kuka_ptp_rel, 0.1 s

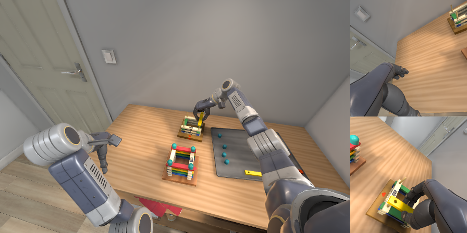R joints 34 73 -45 35 78 -84 -67, 650 -307 124, 0 0 -100, 52 85 0, 13, tips 15 32 124, 23 59 125, 6 59 125, -10 43 56, -22 42 51. L joints -39 45 36 120 -25 -116 -23, 456 143 203, 0 0 -100, -99 12 0, 96, tips 15 12 123, 21 -106 124, 4 -106 125, -13 -107 122, -28 -104 102. Torso joints 534. Base. Camera 117 -22 626, 75 -19 -64, -24 -97 0

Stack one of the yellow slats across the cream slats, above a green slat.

R: PTP_REL {A1 0.08, A2 0.21, A3 -0.33, A4 0.05, A5 0.35, A6 -0.02, A7 0.13}
R: GRIP(0.4)
L: PTP_REL {A1 0.13, A2 0.31, A3 -0.17, A4 -0.05, A5 -0.18, A6 -0.24, A7 -0.11}
SET_torso({t1 -1.5})
